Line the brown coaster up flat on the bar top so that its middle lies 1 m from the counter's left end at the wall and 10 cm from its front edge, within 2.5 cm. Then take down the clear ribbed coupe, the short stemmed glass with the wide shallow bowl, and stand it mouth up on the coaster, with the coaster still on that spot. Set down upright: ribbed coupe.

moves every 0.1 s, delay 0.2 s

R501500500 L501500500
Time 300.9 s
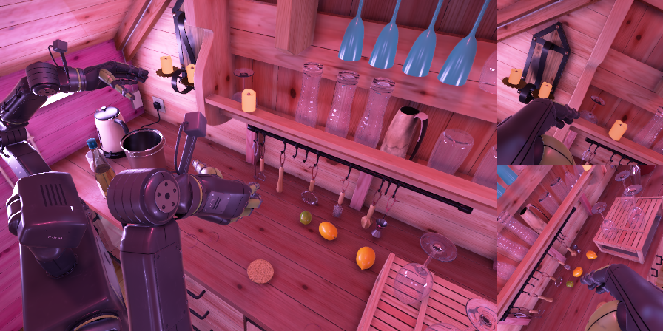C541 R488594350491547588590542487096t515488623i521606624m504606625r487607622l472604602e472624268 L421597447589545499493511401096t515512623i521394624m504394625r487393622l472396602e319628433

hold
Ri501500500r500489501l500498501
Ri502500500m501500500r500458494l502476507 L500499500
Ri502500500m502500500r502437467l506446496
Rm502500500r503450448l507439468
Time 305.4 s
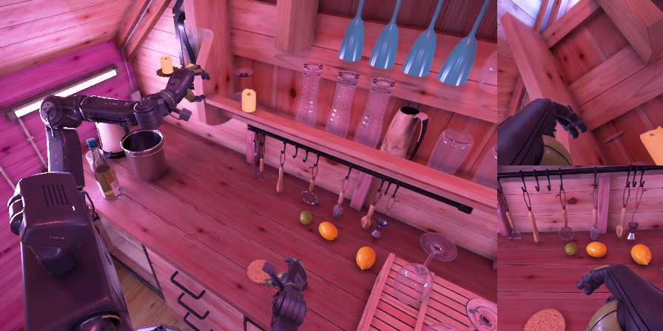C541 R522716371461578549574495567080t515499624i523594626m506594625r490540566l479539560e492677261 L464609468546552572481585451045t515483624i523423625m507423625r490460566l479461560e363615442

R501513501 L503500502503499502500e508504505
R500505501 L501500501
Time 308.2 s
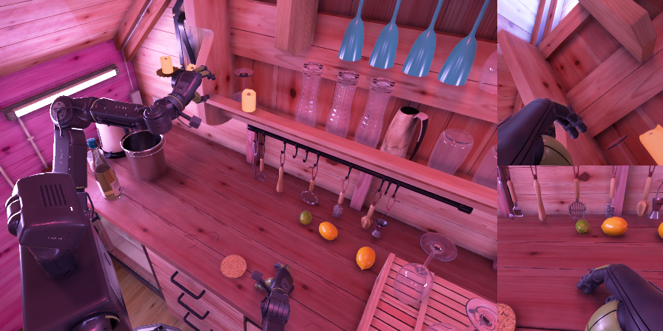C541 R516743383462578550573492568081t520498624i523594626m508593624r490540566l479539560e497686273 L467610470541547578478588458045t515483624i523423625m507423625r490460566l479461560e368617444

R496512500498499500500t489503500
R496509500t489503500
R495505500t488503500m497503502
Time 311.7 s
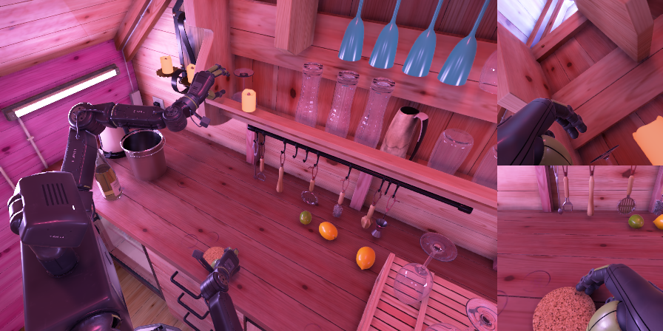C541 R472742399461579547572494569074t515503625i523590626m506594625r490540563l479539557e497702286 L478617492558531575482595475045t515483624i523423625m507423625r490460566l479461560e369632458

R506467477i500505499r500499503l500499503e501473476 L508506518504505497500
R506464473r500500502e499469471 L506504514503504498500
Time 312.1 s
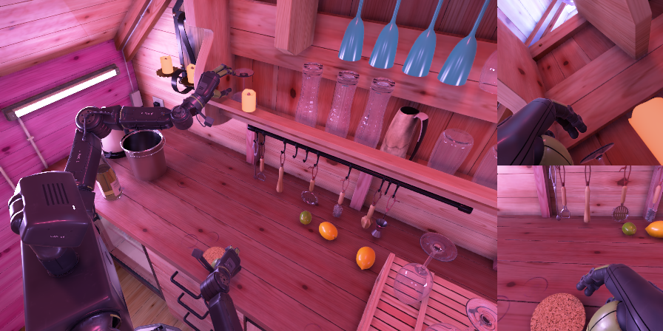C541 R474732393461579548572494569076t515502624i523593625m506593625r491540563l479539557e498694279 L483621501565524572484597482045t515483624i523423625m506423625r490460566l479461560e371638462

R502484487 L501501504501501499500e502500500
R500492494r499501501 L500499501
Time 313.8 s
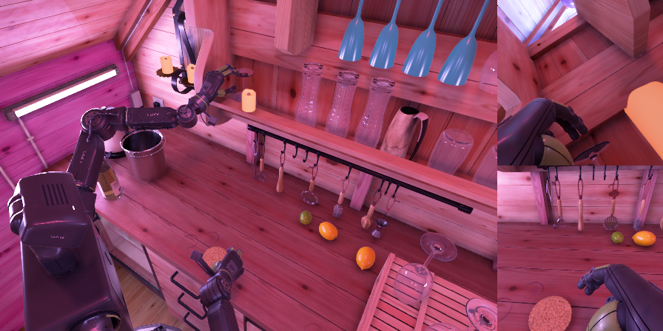C541 R475720384461579547572494570080t515499624i523594625m506594625r490540566l479539559e496685269 L486622506568521571485598485037t515479624i523427625m506427625r490460566l479461560e373640462

L514499514t500497500i500505500m500504500
L511498512t500497500i500505500m500504500
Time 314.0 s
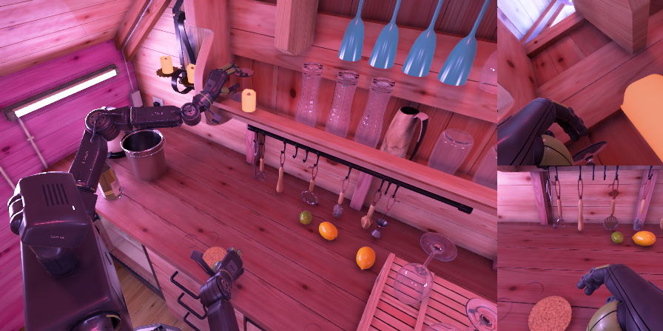C541 R476720384461579547572494569080t515499624i523594625m506594625r490540566l479539559e496685269 L490622509568521570485598485033t515477624i523430625m506429625r490460566l479461560e377640462

L508498509t500497500i500505500m500504500
L505499505t500496500i500505500m500504500
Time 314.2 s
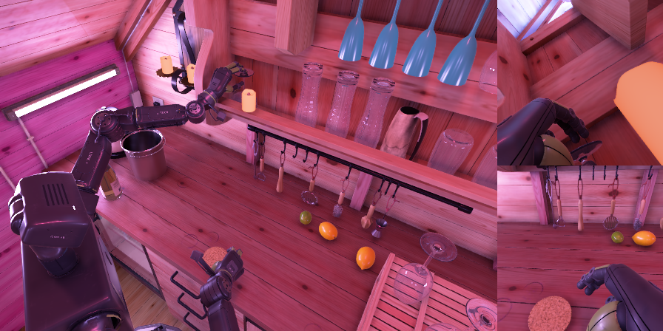C541 R476720384461579547572494569080t515499624i523594625m506594625r490540566l479539559e496685269 L493622513568521571485598485029t515476624i523433625m506431625r490460566l479461560e381641461

L502499502t500496500i500505500m500504500
Lt500496500i500505500m500504500
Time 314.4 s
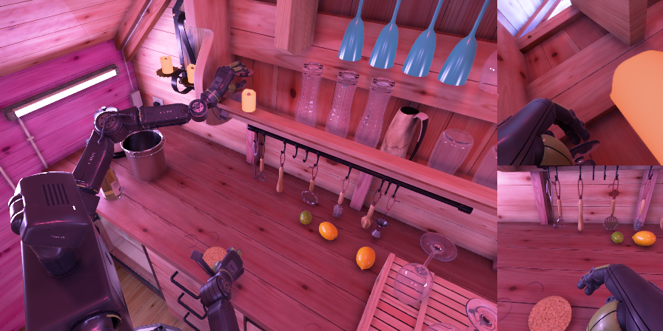C541 R476720384461579547572494570080t515499624i523594625m506594625r490540566l479539559e496685269 L495622515568521571485598485024t515474624i523436626m506434625r490460566l479461560e384641461

Lt500496500i500506500m500504500
Lt500496500i500506500m500504500
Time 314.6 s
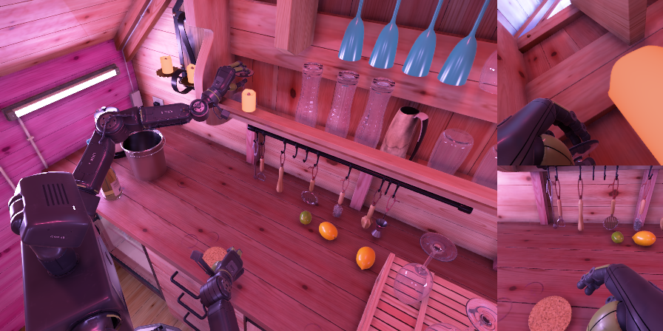C541 R475720384461579547572494570080t515499624i523594625m506594625r490540566l479539559e496685269 L495622515568521571485598485019t515472624i523439626m506437625r490460566l479461560e385641461

Lt500496500i500506499m500504500
Lt499496500i500501499m500504500
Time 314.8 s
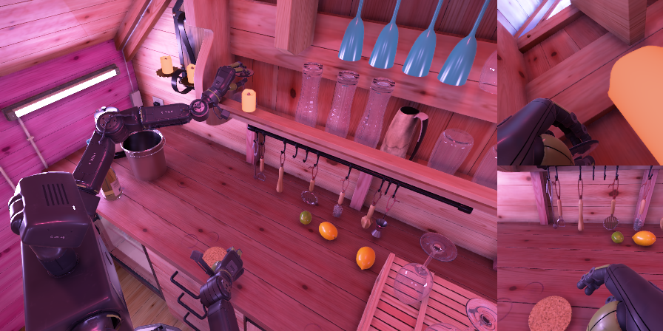C541 R475720384461579547572494570080t515499624i523594625m506594625r490540566l479539559e496685269 L495622515568521571485598485013t516469624i524442626m506439625r490460566l479461560e385641461

Lt499496500i500500499m500505500
R499500499 Lt500496500m500505500
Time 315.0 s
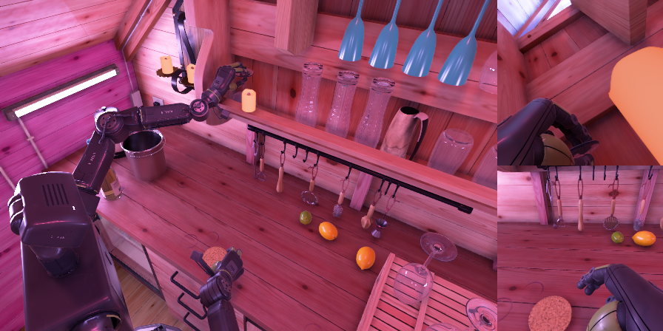C541 R475720384461579547572494570080t515499624i523594625m506594625r490540566l479539559e496685269 L495621515568521571486598485009t516467624i524444626m506442625r490460566l479461560e385641461

Rt500495499i500507498m500504499r500500501 L499499499t500496500m500499500
Rt500482496i499519493m500514496r499503517l500499507 Lt500496500m500499500
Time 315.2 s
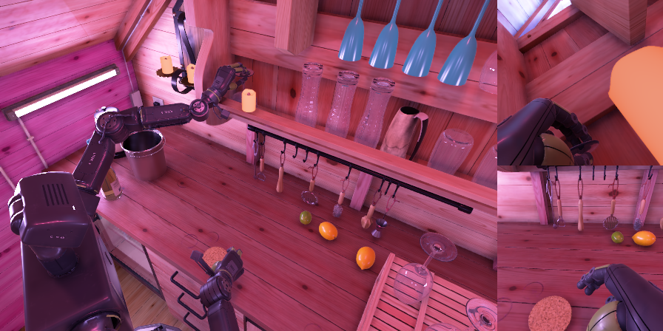C541 R476720384461579547572494569080t515499624i523594625m506594625r490540566l479539559e496685269 L495621515568521571486598485006t515464624i524443626m507443626r490460566l479461560e385641461

Rt500472489i498526488m499523492r497527542l498509532 Lt500496500
Rt500472485i498524487m498529487r496569543l494545544 Lt500496500
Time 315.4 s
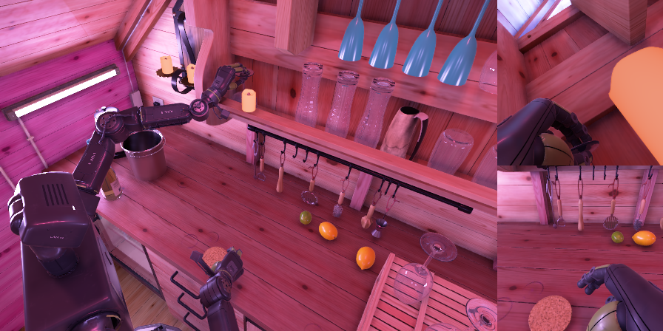C541 R475720383461579547572494570086t515497624i523599624m506596624r490540567l479539560e496685269 L495621515568521571486598485004t515462624i524443625m507443626r490460566l479461560e385641461

Rt498482487i499518488m498519489r497581520l489581519 Lt500499499i499502499m500502499
Rt500492492m499513491r501558498l492574492 Lt500498498i499503499m500503498r500500498l500500498
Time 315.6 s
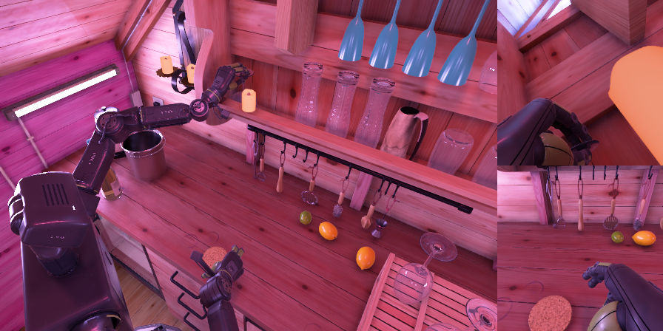C541 R475720383461579547572494570096t515477618i522617616m506612619r488552600l479541582e496685269 L495621515568521571485598485002t515460624i524443625m507442626r490460566l479461560e385641461

Rt501497496l497539481 Lt500497499i499504500m500504499r500500497l500500497
Rr501512494l501512488 Li500503499r500500497
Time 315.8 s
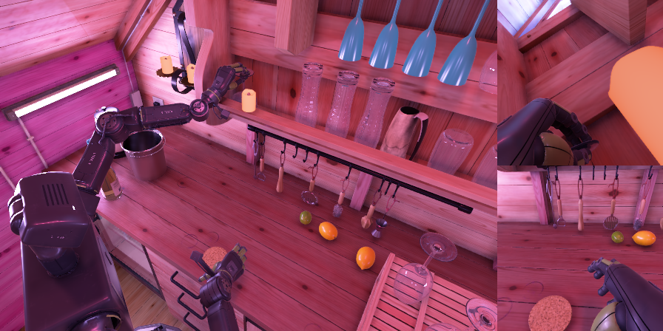C541 R475720383461579547572494570096t514466609i522628609m504626611r486613613l470601602e496685269 L495621515568521571485598485002t515459624i524443625m507443625r490460566l479461560e385641461

Rt501504504i499495505m500496504r500499503l503498502 Lt501490497i499506498m499506498r500500497l500500498
R499497500499500502500r500497503l501499501 L499498499501500499500t503477490i498512495m499511494l500499498
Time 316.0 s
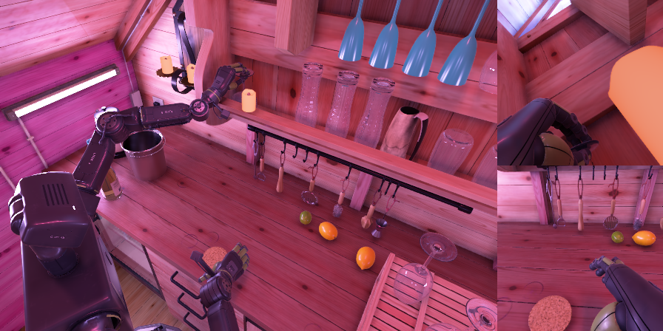C541 R475720383461579547572494570096t515464607i522630607m504630608r488625608l469621588e496685269 L495621515568521571486598485001t515459624i524444626m507444625r490460564l479461557e385641461

R499495502498500504500t500504504i500494505m500495504r500494504 L498497499502500498500t505467483i496517493m498517491r500500497l500500498
R499492504497501507500t500504503i500494504m500495504r500497502l500499502 L497494498503500497500m498516492r500500497l500499498
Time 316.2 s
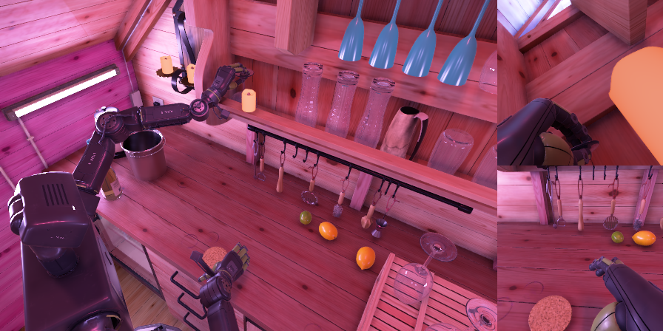C541 R475720383461579547572494570096t515466609i521628609m504628611r488626609l471621588e496685269 L495621515568520571486598486000t515459624i524444625m506444625r490460562l479461556e385641461

R498490506495502510500t500504503l501499501 L495491497505500495500t504468482m497515492l500499498
R497486508493502514500l501499502 L494488495507501493500r500499497l501499498
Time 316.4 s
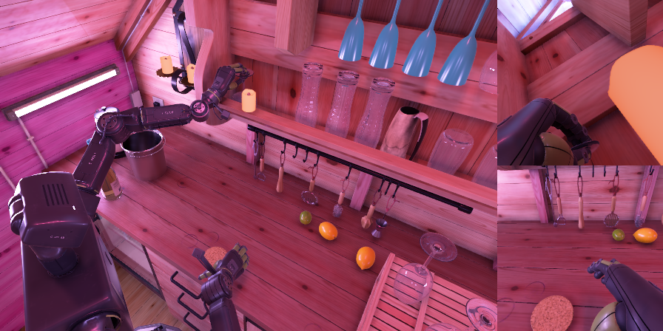C541 R475719384457578546572499569096t515468611i521624612m504625613r488623611l470621588e496684270 L495621515568518571487598487000t515458624i522446625m509446625r490460561l479460555e385642461

R496483510492502518500t500501500i500498501m500499500l501498502 L493486494508500492500l500499498
R496480512490502522500t500506503i500495503m500497501 L492484494509500492500
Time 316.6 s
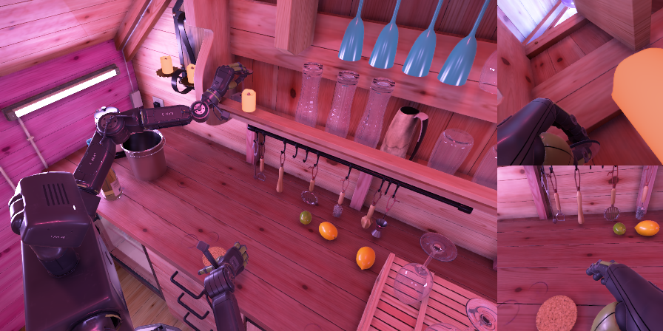C541 R475717386451576543573508568096t515471613i521621614m504622615r488622612l471619590e497682272 L494619515569512571492599491000t515458624i522445625m509446625r490460559l478459554e385643462

R495478514488503525500t499500500i500499500m500499500 L493481494509500492500t504469483i498517492r499499499l500499498
R494477515487503528500t500505503i500498501m500498501 L493478496507500493500
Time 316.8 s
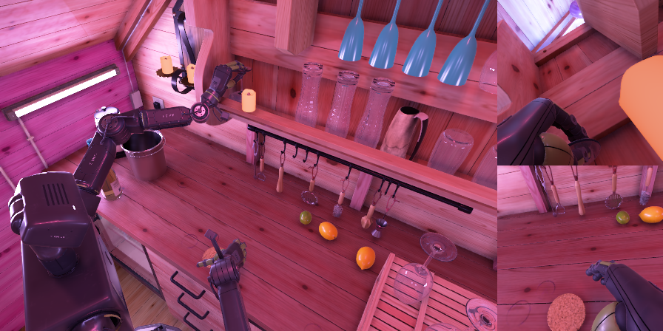C541 R474713388441571539572524566096t516472613i521620615m504621615r488622612l471619591e498680276 L493616514569503572498600498000t516457623i522445625m509446625r490459558l479459552e385644462

R493477516486503530500t500510505i500495502m500497501 L494476496505500495500
R492477516486503530500t500499499i500501499m500501500 L494471496r500499499
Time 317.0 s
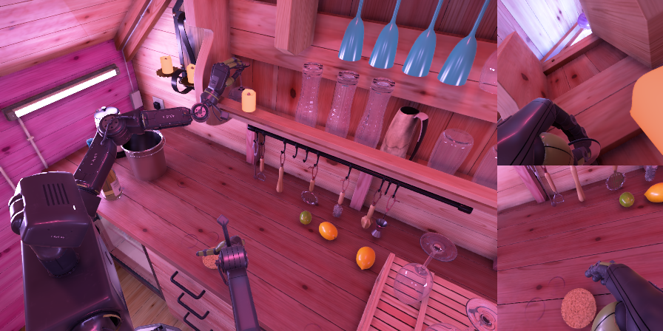C541 R472708391428561534566544561096t515474615i521618616m504620616r488622612l472618591e500677282 L492611513569495572503600504000t515457623i521445625m509446625r490459557l478458551e385645463

R492478515486503530500t500495497i500504498e502499531 L494468494500500500500e502494498
R492480514486504531500m500503499e501501530 L493464492497500503500e497483492
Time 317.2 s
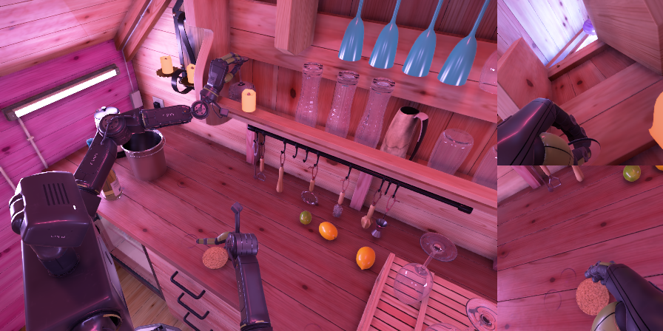C541 R470702395417546530555564553096t515480618i521615617m504618616r488622612l472618591e501677289 L491606513569491572506600507000t515457623i521445625m509446625r490458557l478458551e385644462

R492480515486504530500 L493462492495500505500e496475487
R491481514486503530500 L492459488495500505500e497474484
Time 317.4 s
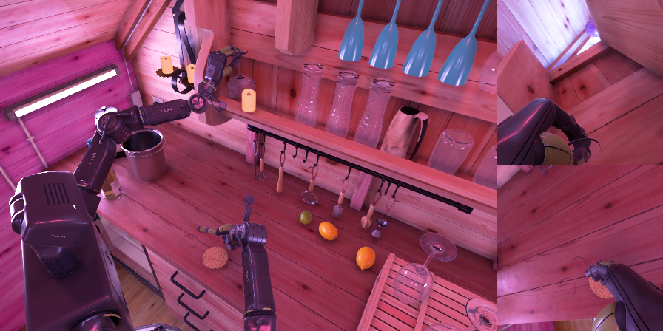C541 R468697399408529528539581544096t515475615i521619615m504620616r488622612l472618591e502676296 L490599512569492572506600506000t515457623i521445625m509446625r490458556l478458551e385643461

R491482514486503530500 L491462485494500505500
R491483514486504530500 L488468477495500505500
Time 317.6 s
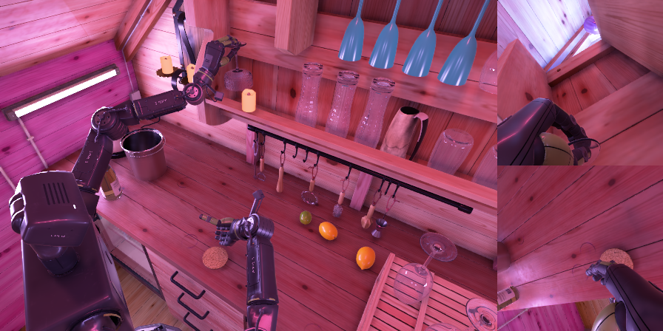C541 R466692402405510529520592534096t515473614i521620615m504621616r488622612l472618591e502677302 L488591510569498572502600502000t515457623i521445625m509446625r490458556l478458551e384637459

R490483514486504530500 L484475470496500505500e483482490
R489483514486503530500 L481484463497500504500t503470483m496515491r500499500e478488494
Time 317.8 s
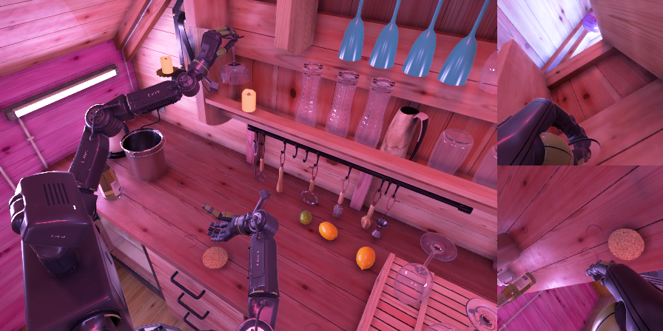C541 R465687406405491531499597523096t515473614i521620615m504621616r488622612l472618591e502679308 L486584507569504572498600497000t515457623i521445625m509446625r490458556l478458551e382631455

R489484514486503530500 L479491457497500502500e475489494
R489485513486504530500 L478498455498500502500
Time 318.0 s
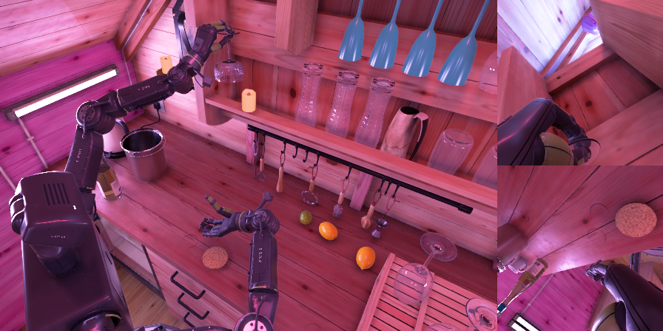C541 R463683409410473536476596513096t515473614i521620615m504621616r488622612l472618591e501682312 L483579500569508572494600494000t515457623i521445625m509446625r490458556l478458551e378627453

R489485513486504530500 L479502454498501502500
R489485513486504530500 L479509456498503502500
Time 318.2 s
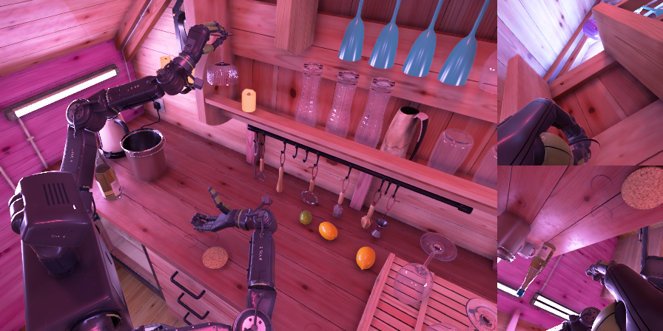C541 R461679413419458542455589503096t515473614i521620615m504621616r488622612l472618591e500685316 L478578491569510571493599492000t515458623i521445625m509447625r490457556l478458551e372625451

R489485513486504530500e496517505 L480515459499506502500
R488486513486504530500e495519503 L480524464499510502500
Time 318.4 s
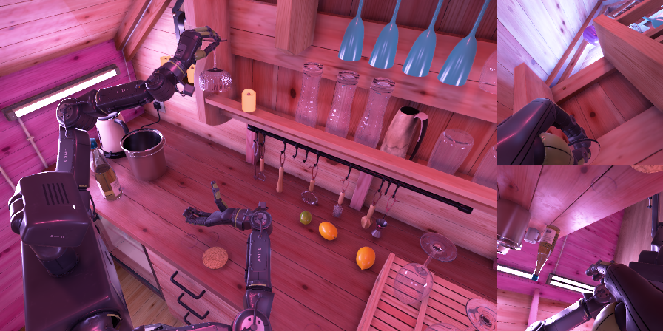C541 R459675417432446549436576495096t515473614i521620615m504621616r488622612l472618591e499689317 L473580481570512570491599491000t515458623i521445625m509447624r490457556l478458551e366623450

R488486513487503530500e494520503 L480531468499513501500
R488487512487503529500 L480535470499515501500e470524513
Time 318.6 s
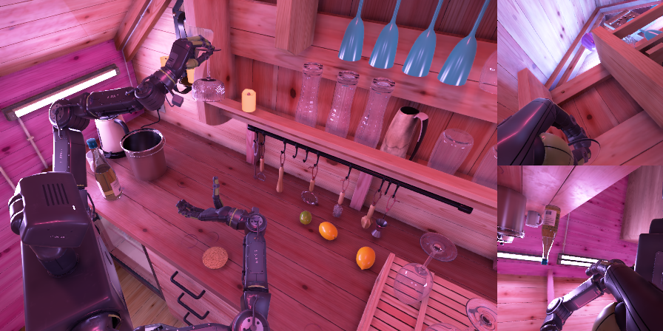C541 R457672420447437557420559490096t515473614i521620615m504621616r488622612l472618591e498693319 L469584472573514566490599491000t515458623i521445625m509447624r490457556l478458551e360624451

R489488511488503526500 L481537470499516501500
R491489509490503522500 L482537469500517502500
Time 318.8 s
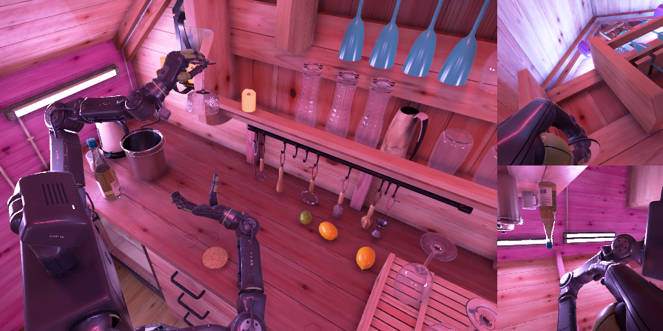C541 R455669424464433565408537487096t515473614i521620615m504621616r488622612l472618591e497698319 L465592465580514558488599492000t515458623i520445625m509447624r490457556l478458551e353628454

R493491507491503519500 L483536470500516502500
R494493505493502515500 L485532473499514501500
